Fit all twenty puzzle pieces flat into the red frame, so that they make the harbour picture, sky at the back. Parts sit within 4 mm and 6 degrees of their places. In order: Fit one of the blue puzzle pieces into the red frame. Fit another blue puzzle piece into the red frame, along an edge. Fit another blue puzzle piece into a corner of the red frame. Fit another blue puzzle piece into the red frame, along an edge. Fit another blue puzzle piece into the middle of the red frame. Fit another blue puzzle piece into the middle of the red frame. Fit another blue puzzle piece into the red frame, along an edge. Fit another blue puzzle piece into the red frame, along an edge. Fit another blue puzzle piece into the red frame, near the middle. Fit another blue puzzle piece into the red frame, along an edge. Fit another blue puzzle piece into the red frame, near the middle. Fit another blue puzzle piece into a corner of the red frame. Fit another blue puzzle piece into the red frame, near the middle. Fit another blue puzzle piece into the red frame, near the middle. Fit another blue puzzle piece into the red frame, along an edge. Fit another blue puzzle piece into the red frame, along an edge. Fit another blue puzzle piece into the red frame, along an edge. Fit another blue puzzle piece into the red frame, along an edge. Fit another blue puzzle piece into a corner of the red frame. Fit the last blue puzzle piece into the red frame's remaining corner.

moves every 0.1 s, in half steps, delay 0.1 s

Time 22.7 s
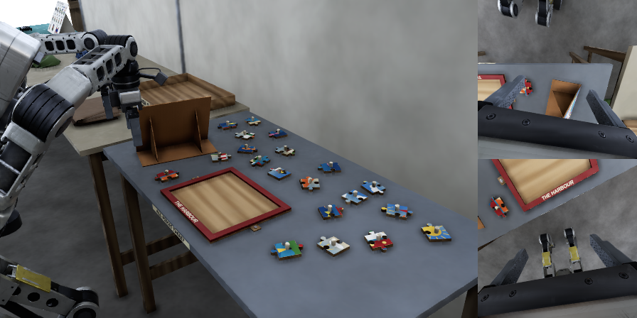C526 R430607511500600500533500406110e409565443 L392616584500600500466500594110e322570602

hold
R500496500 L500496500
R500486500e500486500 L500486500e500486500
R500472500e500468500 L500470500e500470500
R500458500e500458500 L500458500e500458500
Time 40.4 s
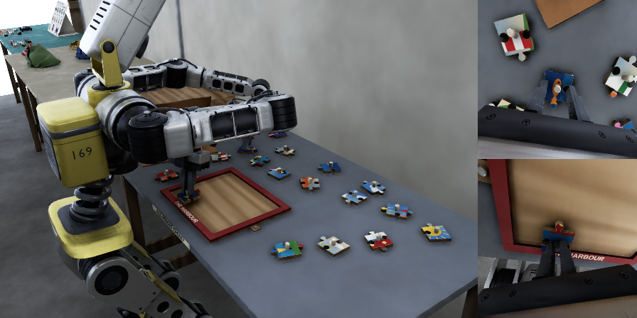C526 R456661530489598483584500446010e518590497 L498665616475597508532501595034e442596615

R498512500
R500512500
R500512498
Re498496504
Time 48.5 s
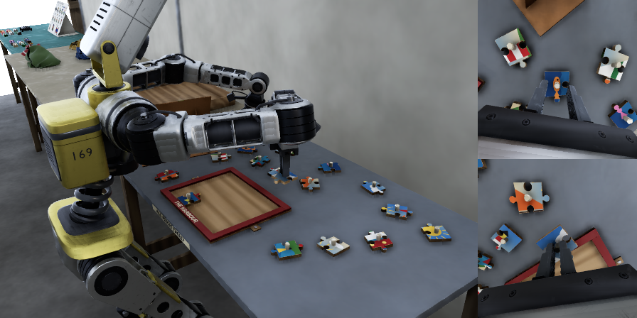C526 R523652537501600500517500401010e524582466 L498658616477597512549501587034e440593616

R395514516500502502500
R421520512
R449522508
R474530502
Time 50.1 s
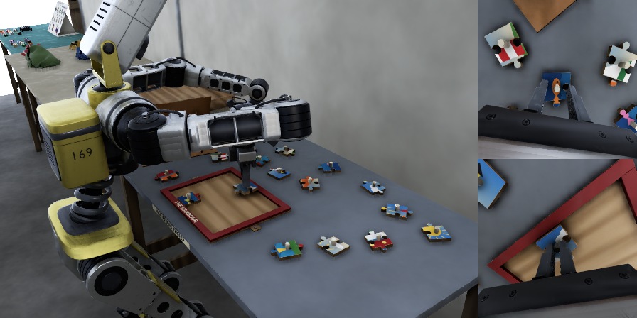C526 R498662541500600500515500401010e524587476 L498664616478597512549500587034e440596616

R500514500 L500504500
R500512500
R500508500
hold
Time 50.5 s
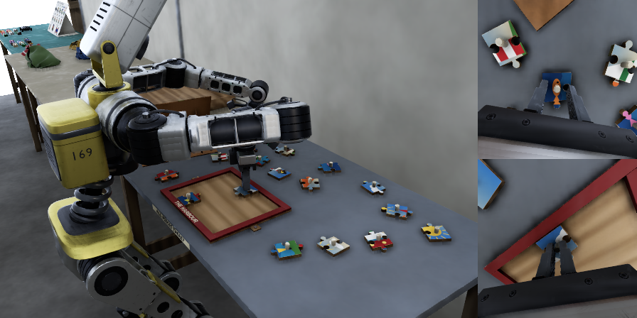C526 R498665541500600500515500401010e524588477 L498665616478597512549500587034e441596616

hold
R500502500500500500524 L500500500500500500466
hold
hold
hold
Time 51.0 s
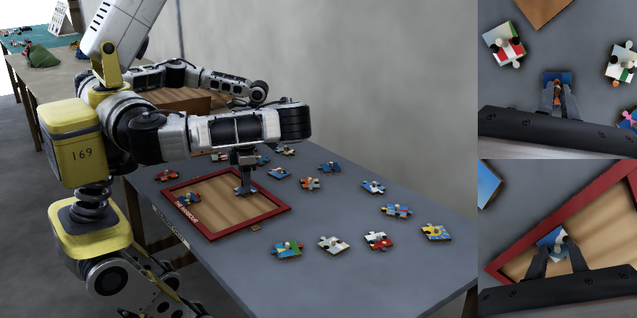C526 R498665541500600500515500401034e524588477 L498665616478597512549500587011e441596616

R500488500 L500488500500502500500
R500464500500500504500 L500464500502506500500
R505446484500500506500 L491444487502512500500
R518444449499500508500 L471442456500520502500
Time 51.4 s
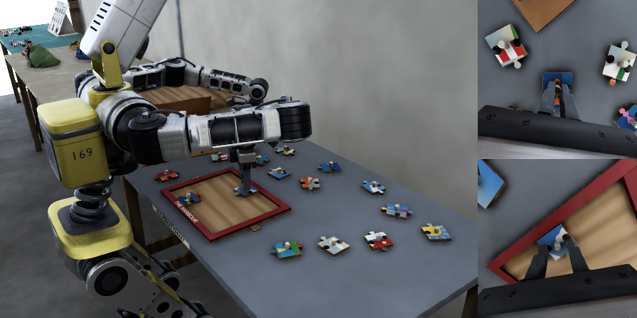C526 R498662541499600500515500401034e524587476 L498662616478597513551499586010e440595617

R528456418499500510500e499476400 L453452426498524502500e472466522
R535476400499500510500 L442474410500524500500e472474520
R536492392497500510500 L437492403500522500500
R538500390497500510500 L435500401500522502500
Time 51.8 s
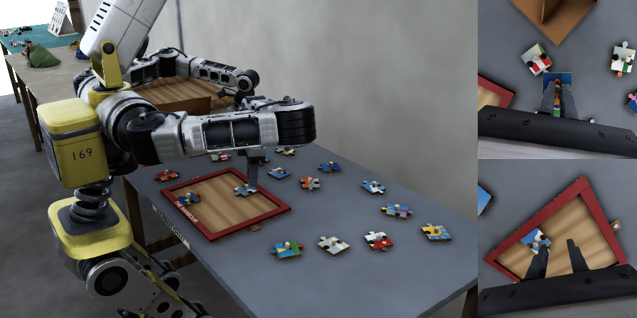C526 R503652525493600500515501401034e523582456 L489652602481597517564499576010e435588621

R538500390497500510500 L435500401498524502500
R538500390497500510500 L435500401498524502500
R538500390495500510500 L435502399500524502500e523498484
R540502391495500510500 L435502399500524502500e534494474
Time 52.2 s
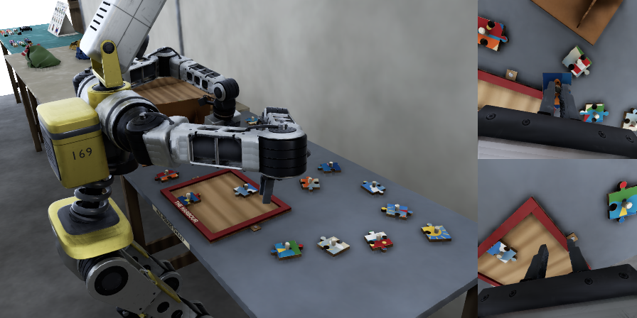C526 R511652501485599499514501401034e514585431 L475652581484597520577499564010e434588622

R540508395497500510500 L435502401500524502500
R535518402497500510500 L435502401498524502500
R528524418497500508500 L437504403498522500500
R520528445498498504500 L440510409498522500500
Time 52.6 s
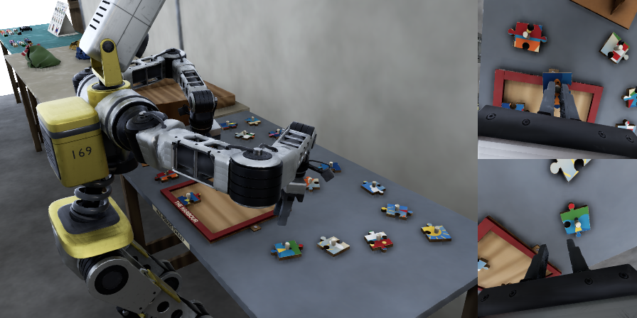C526 R519654476476597497514501401034e500589412 L459652557488597523588499547010e446589611

R512524471498498502500 L450516422500520502500
R505514488498500502500 L466520447500514502500
L480524468498508500500
L491534487
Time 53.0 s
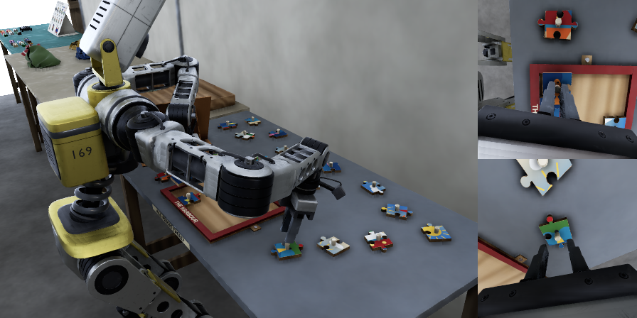C526 R521658470474597497515500401034e499590411 L450655544491596525593500536010e453592601

L498534498
L502520500
hold
hold
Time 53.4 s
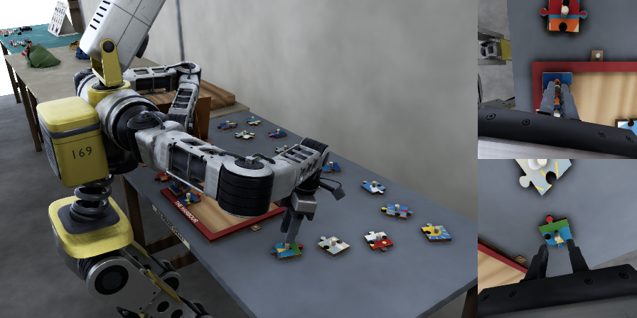C526 R521658470474597496515500401034e499590411 L449661542491597524594500535010e454596600

R502516500 L500502500
R502530498 L502506502
R500532498 L500506502
R500524500
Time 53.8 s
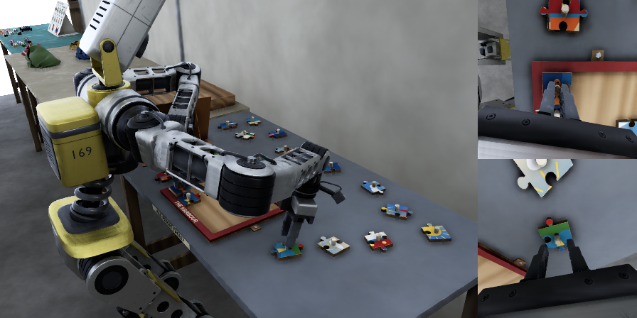C526 R521662470474597496515500401034e499590412 L449662542492597524594500534010e454596600

R500514500 L498500500
R500508500 L498500498
L500500498
L502502498
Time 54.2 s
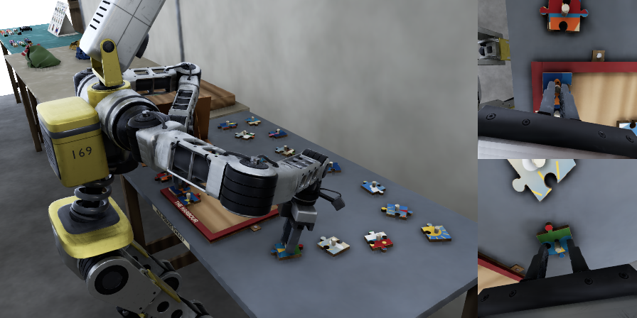C526 R521665470474597496515500401034e500591413 L449662542492597524594500535010e454596600

L502504500
L500506502
L500508502
L500510500
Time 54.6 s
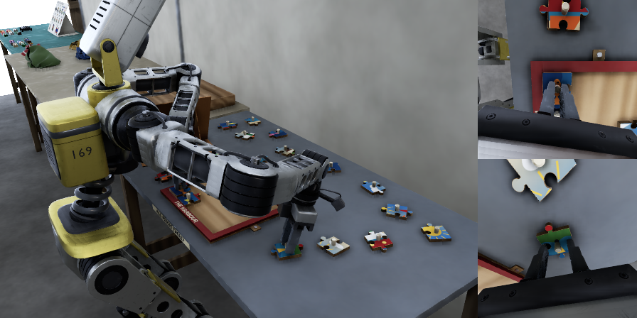C526 R521666470474597496515500401034e500591413 L449663542491597524594500534010e454597600

hold
hold
hold
R500500500500500500466 L500500500500500500524
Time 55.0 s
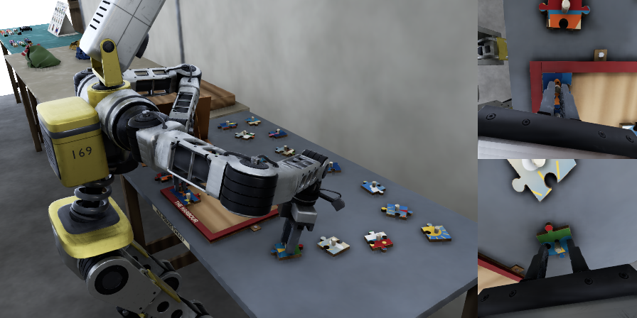C526 R521665470474597496515500401034e500591413 L449664542491597524594500535010e454597600

hold
hold
hold
R500486500500498500500 L500486500500502500500
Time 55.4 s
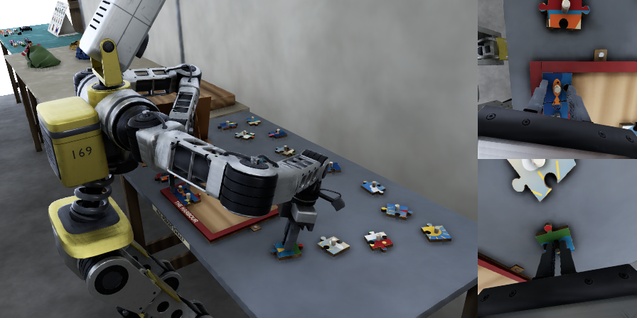C526 R521665470474597496515500401010e500591413 L449664542491597524594500534034e454597600

R500462500500494498500 L500458500498506500500
R487444513500488498500 L518442521496512500500
R463440537500484500500 L546448555494518498500
R443454560500482502500 L568466579494520498500
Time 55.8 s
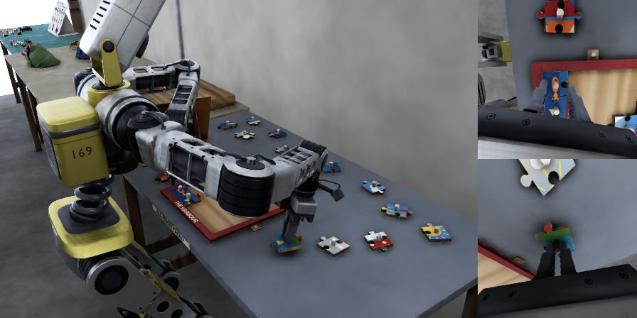C526 R520658471476597495519500402010e499590412 L450657544493597523595500530034e452593603

R431476573500482502500 L580484590494522500500
R424494577500482500500 L583496594494522500500
R422500579500482500500e553482572 L583500596494522498500
R424504577500482502500e554478582 L581500594494522498500e455494537
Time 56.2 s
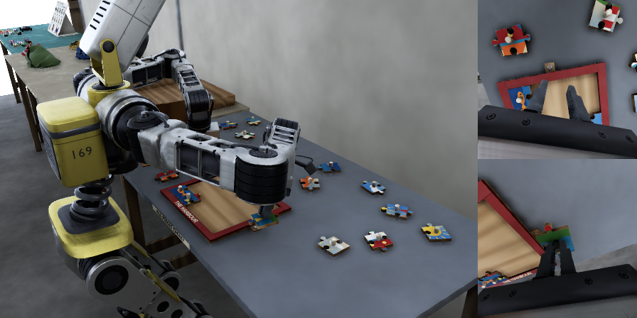C526 R504652488477597491534500406010e510587424 L469652565497598518599500513034e437588620

R433510571500484502500e550484590 L581500594492522499500e466496526
R446516558502486502500 L581500594494522500500e479500515
R461520539502490500500 L579500596494522500500e487506509
R478528520502494500500 L571500601494522500500e492504505
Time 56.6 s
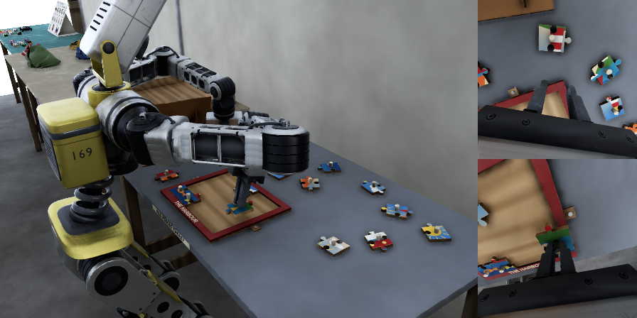C526 R492654501477597488544499410010e518585438 L485652583500599514600501498034e432588623

R493536508 L556502608494522500500e485504509
R500532502 L540502615494522500500
L521500620494522500500
R500504500 L507504623494522500500
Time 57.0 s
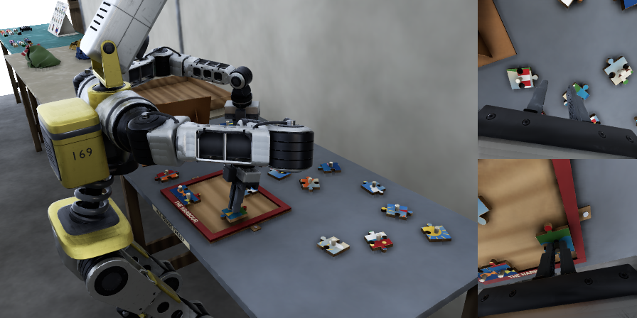C526 R489660504477597488547500412010e520588443 L498652606501600508598501482034e429589625

L499504622494522500500
L495508618494520502500
L494518608494520502500
L496528584496516502500
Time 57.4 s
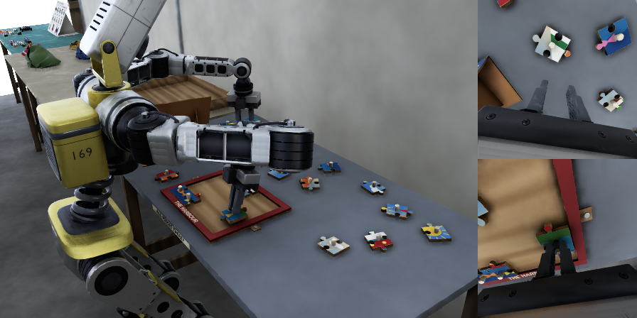C526 R489661504478597488547500412010e520588443 L498652633501600503594500467034e426592627

L498532554498512502500
L500524526500508500500
L501512508
hold
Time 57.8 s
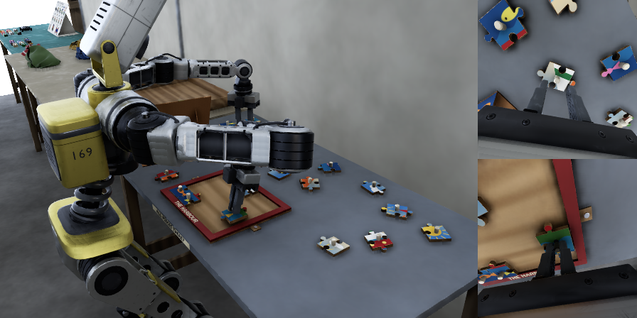C526 R489661504478597488547500412010e520588443 L498658646500600500591500458034e429595625

hold
hold
hold
R500502500 L500516502
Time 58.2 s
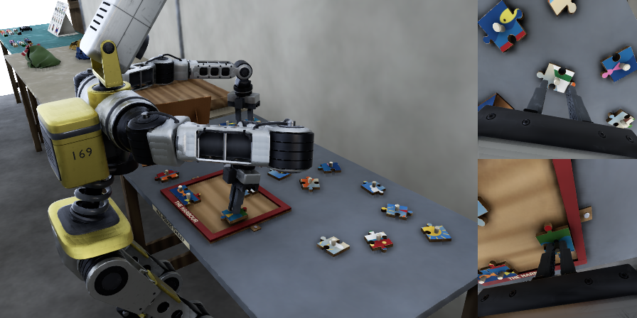C526 R489661504478597488547500412010e520588443 L498659647500600500591500458034e429596625

R502506500 L500530502500500502500e509508493
R502510500 L500532500e509508493
R500512500 L500524500
R500512500 L500516500
